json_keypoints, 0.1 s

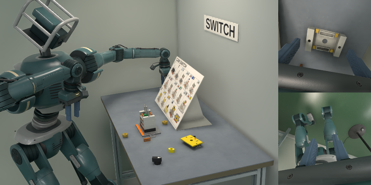R 276 -120 1023, -17 -1 -99, 0 -100 1, 33. L 173 767 850, 0 -1 -100, -73 68 0, 103. Base. Camera 1269 -998 1586, -56 75 -35, 82 57 -7
{"right": {"points": [296.8, -119.2, 1140.9, 276.4, -93.2, 1022.5, 276.4, -146.5, 1022.8]}, "left": {"points": [173.2, 767.8, 970.1, 128.4, 809.2, 849.9, 217.9, 725.0, 850.3]}, "base": [0.0, 0.0, 0.000]}

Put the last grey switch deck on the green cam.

{"right": {"points": [296.8, -119.2, 1140.8, 276.3, -93.2, 1022.4, 276.4, -146.6, 1022.7]}, "left": {"points": [173.3, 767.5, 966.7, 128.7, 809.1, 846.4, 218.1, 724.8, 846.9]}, "base": [0.1, -0.1, 0.000]}
